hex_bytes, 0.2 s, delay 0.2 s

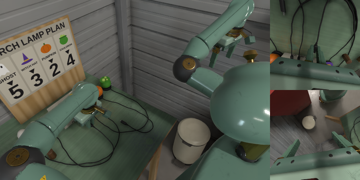R 364 439 636, 0 100 0, -81 0 -58, 110. L -207 633 447, -13 99 8, -57 -1 -82, 11. Base. Camera 1551, -1 69 72, 100 2 0

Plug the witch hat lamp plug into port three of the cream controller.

8008008008008008000006D47CF88D800800800FFF800800800
